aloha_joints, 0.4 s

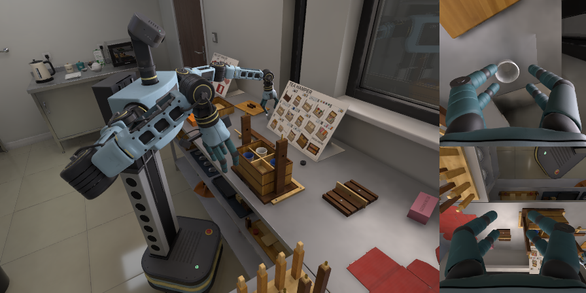R joints 109 77 -78 116 107 -101 -89, 413 -298 344, 18 15 -97, -67 74 -1, 47, tips 19 -32 131, 19 32 131, -19 32 131, -19 -32 131. L joints 72 71 -85 50 -87 70 1, 476 631 69, 11 5 -99, 92 38 12, 48, tips 19 32 130, 19 -32 131, -19 -32 131, -19 32 131. Torso joints 721. Base. Camera 575 -839 753, -25 80 -54, 97 25 -9
[1.262, 1.233, -1.491, 0.868, -1.511, 1.218, 0.013, 0.43, 0.019, 0.032, 0.130, 0.019, -0.032, 0.131, -0.019, -0.032, 0.131, -0.019, 0.032, 0.131, 1.898, 1.347, -1.365, 2.017, 1.867, -1.765, -1.562, 0.42, 0.019, -0.032, 0.131, 0.019, 0.032, 0.131, -0.019, 0.032, 0.131, -0.019, -0.032, 0.131, 0.721, 0.000, 0.000, 0.000]

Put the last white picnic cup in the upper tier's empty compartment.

[1.262, 1.238, -1.492, 0.883, -1.514, 1.218, 0.032, 0.43, 0.019, 0.032, 0.130, 0.019, -0.033, 0.131, -0.019, -0.033, 0.131, -0.019, 0.033, 0.131, 1.898, 1.346, -1.365, 2.017, 1.867, -1.765, -1.562, 0.43, 0.019, -0.032, 0.131, 0.019, 0.032, 0.131, -0.019, 0.032, 0.131, -0.019, -0.032, 0.131, 0.721, 0.000, 0.000, 0.000]
